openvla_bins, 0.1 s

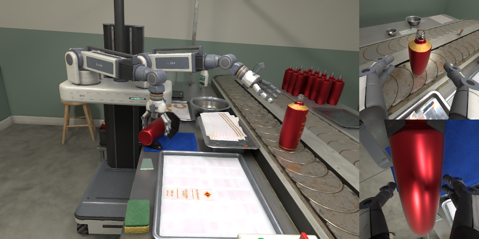R -112 47 1082, -6 93 37, 94 18 -30, 98, tips 0 -58 146, 12 57 147, -12 57 147. L 388 -95 965, 72 65 -24, -53 30 -80, 103, tips 0 61 146, 12 -59 147, -12 -60 147. Camera 529, 7 -92 -38

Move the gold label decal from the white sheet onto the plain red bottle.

128 127 127 128 128 128 199 128 128 128 128 128 128 128 128 128 127 129 127 130 128 129 196 128 123 128 128 131 128 128 131 128
